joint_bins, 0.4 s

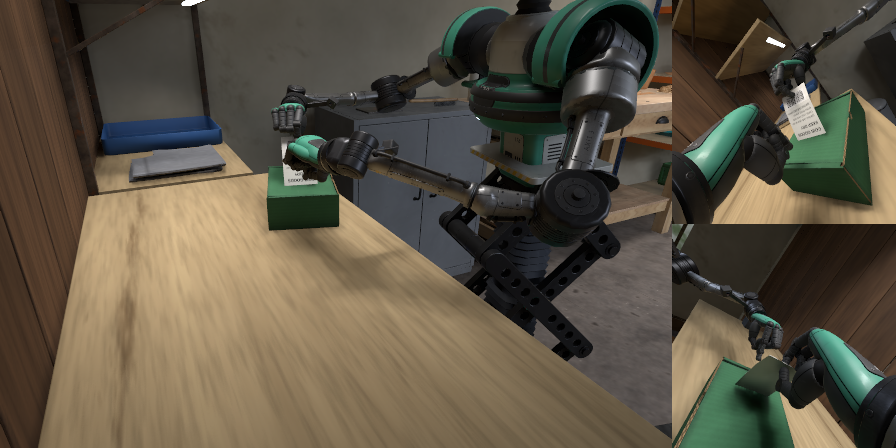R joints 52 48 -48 87 135 -54 -74, 537 -83 1002, 10 67 -73, 16 72 68, 0, tips 17 38 106, 20 50 108, 7 45 62, -10 43 56, -22 42 51. L joints 36 36 -36 100 95 -41 -49, 535 19 962, 25 -57 -78, -32 72 -62, 0, tips 21 -43 80, 18 -45 123, 6 -44 74, -10 -40 66, -22 -38 60. Torso joints 276. Base. Camera 642 912 1241, -18 -90 -40, -98 19 -1

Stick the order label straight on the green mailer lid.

120 130 127 123 140 129 111 0 128 128 128 128 128 128 128 128 128 128 128 128 128 128 128 132 120 121 124 119 132 132 0 128 128 128 128 128 128 128 128 128 128 128 128 128 128 128 128 128 128 128
